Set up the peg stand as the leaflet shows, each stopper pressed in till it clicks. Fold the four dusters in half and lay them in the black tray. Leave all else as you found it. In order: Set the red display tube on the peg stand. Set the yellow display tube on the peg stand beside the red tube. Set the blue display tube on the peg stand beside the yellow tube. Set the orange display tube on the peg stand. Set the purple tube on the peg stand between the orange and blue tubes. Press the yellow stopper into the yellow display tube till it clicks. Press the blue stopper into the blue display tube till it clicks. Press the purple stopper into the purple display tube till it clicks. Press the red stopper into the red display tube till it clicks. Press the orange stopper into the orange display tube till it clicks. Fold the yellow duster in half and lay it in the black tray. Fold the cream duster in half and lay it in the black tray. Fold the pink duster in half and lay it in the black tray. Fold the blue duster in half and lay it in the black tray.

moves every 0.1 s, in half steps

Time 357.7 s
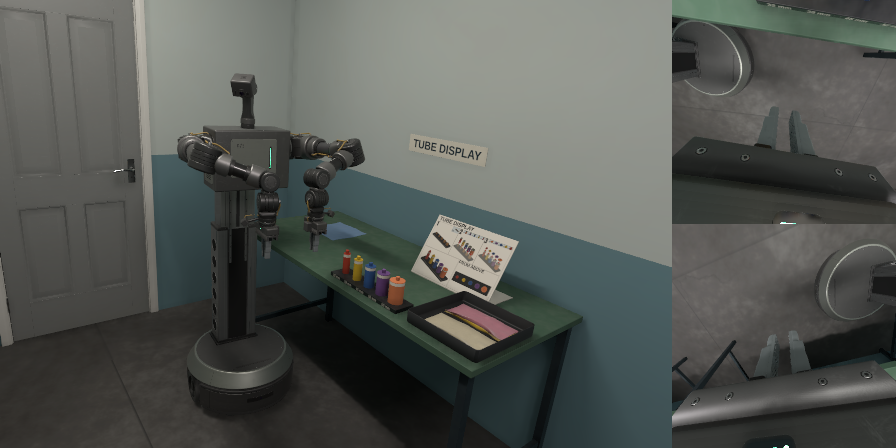C518 R445668666500600500447500585015e391575656 L489668693500600500553500415016e521573738

B484500501
B489500500
B494500500
hold
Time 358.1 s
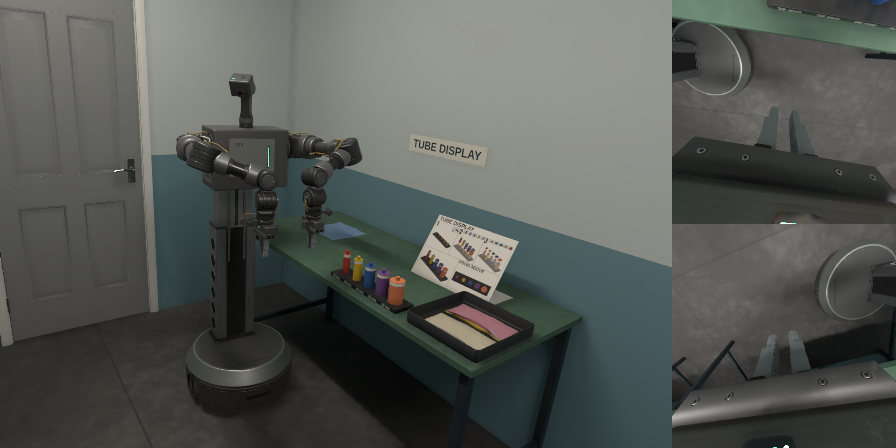C518 R442668670500600500447500585015e388575660 L487668698500600500553500415016e518573743

hold
hold
hold
hold
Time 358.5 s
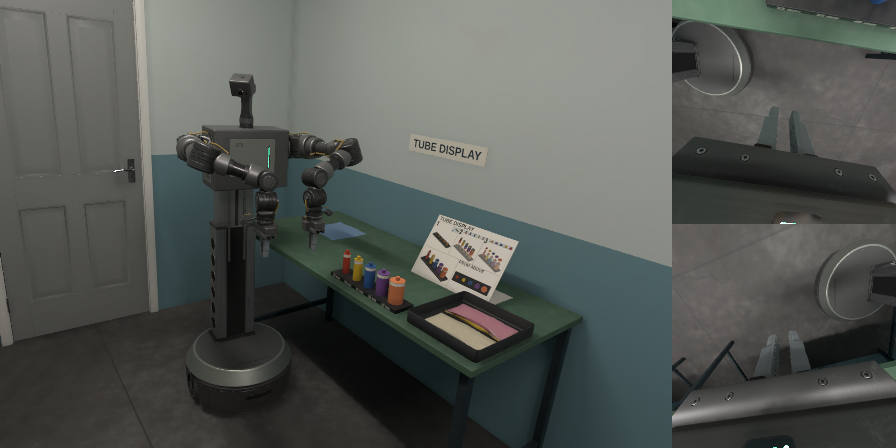C518 R443668670499600500447500585015e388575660 L487668698500600501553501415016e518573743

hold
B500500502
B500500508
B500500515
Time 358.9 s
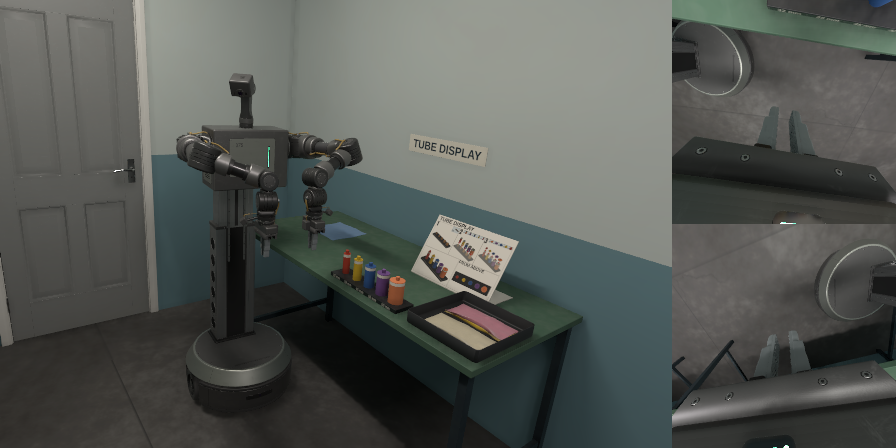C518 R444668670500600500446500584015e389575660 L488668699500600501554501416016e519573743

B500500522
L503500503 B500500528
B500500534
R502500501 B500500541
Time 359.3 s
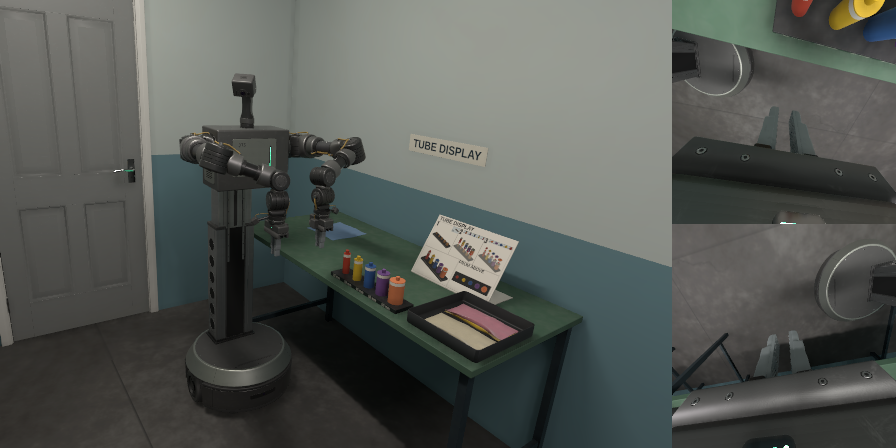C518 R455668675499600500439500579015e399575660 L496668707500600501561500421016e523573753

B500500547
B500500552
B500500557
R501498503 L501498503 B500500562
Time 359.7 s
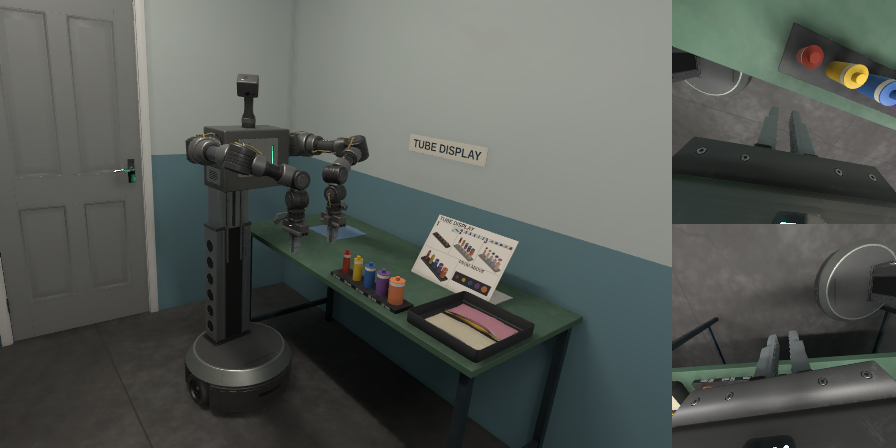C518 R473668686499600500427500568015e419575662 L509668724500600501573501431016e527573772

B500500566
B500500571
L499500502 B500500575
R499500502 L499500502 B500500580
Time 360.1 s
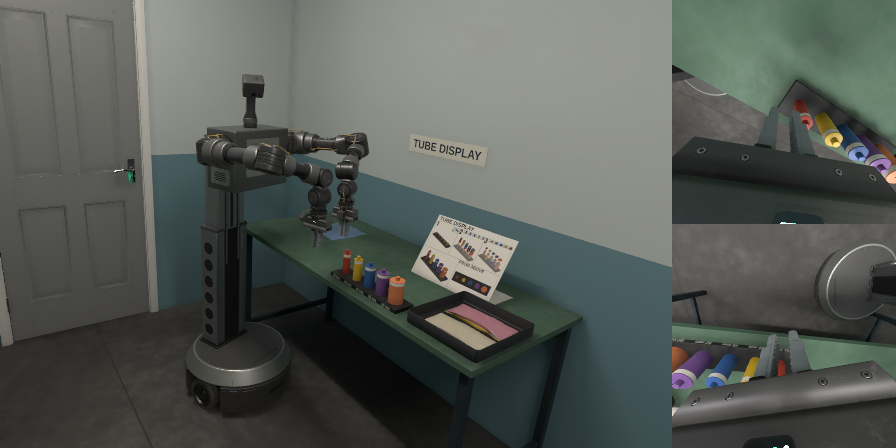C518 R494668705500600500414500552015e446575670 L521668750500600500585501448016e529573800

R501500503 B500500581
B500500583
B500500587
B500500587
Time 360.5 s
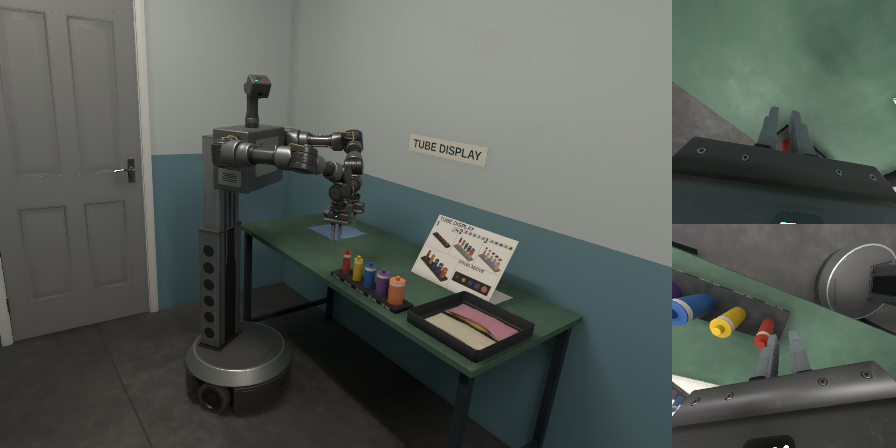C518 R513668732500600500404500530015e475575687 L528668782500600500595501470016e525573833

B500500588
B500500590
B500500590
B500500589
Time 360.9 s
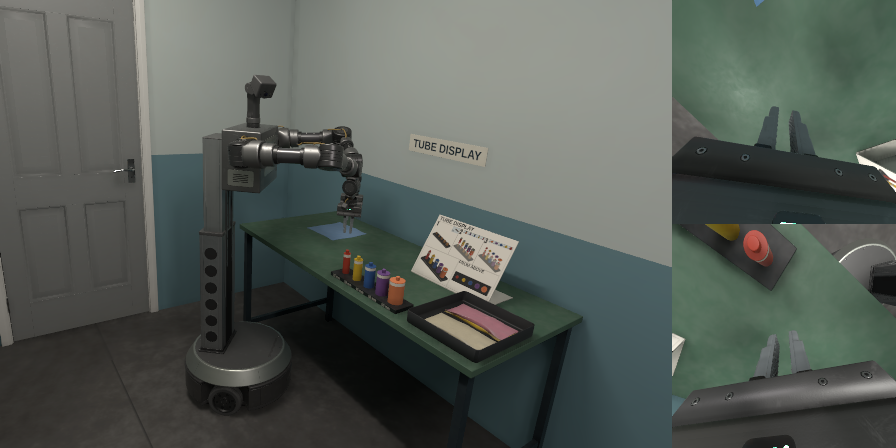C518 R526668764500600499400500504015e500575711 L528668817499600500600501495016e511573864

B500500589
B500500587
B500500585
B500500581
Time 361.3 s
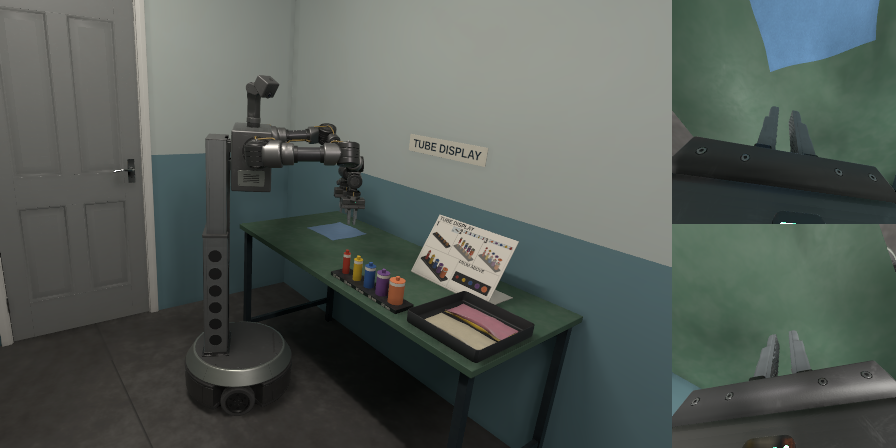C518 R529668798500600499402500480015e517575740 L518668849499600500598501520016e490573891

B500500579
B500500577
B500500572
B500500567
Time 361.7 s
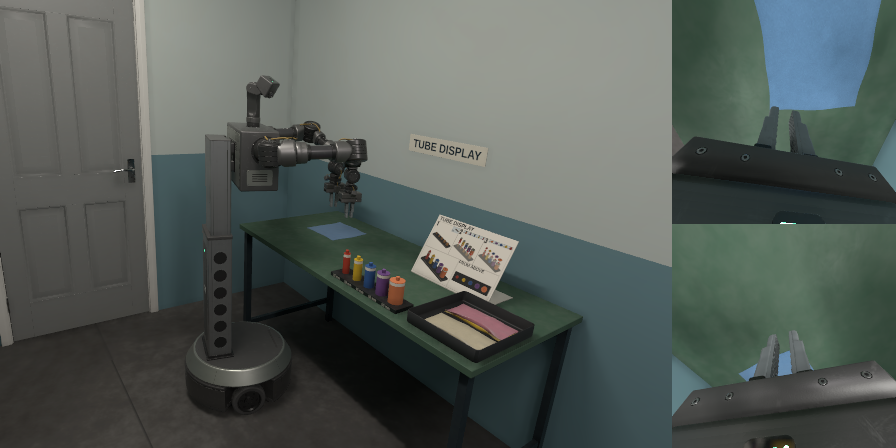C518 R526668826500600499409500459015e527575768 L504668874500600500591501540016e467573910

B500500564
B500500559
B500500553
R499500497 L501500498 B500500547
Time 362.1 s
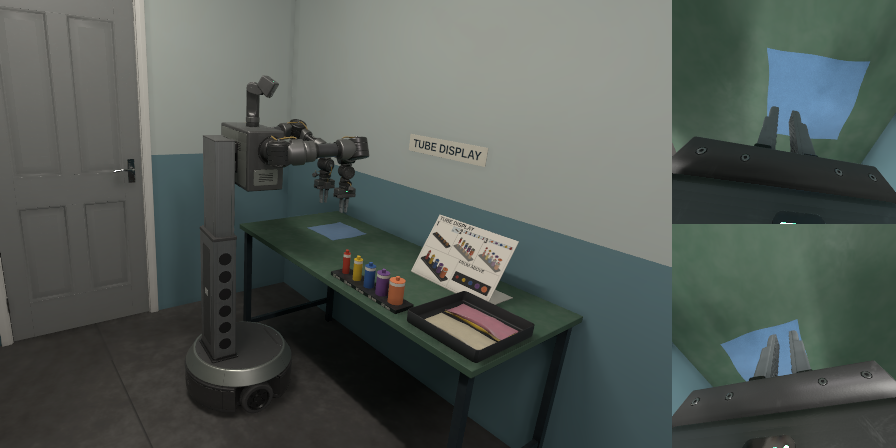C518 R519668848500600499417500445015e529575791 L490668891500600500584501555016e446573921

B500500540
R502500496 B500500535
B500500529
B500500522
